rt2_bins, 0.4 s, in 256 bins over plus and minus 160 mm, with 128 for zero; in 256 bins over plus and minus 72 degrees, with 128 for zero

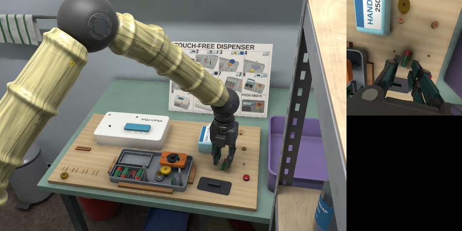R 574 -791 69, 1 0 -100, -33 -95 -1, 30. Base. Camera -252 -736 866, 80 10 -59, 6 -99 -8

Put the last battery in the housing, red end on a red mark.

0 128 129 118 128 129 128 186 128 128 128
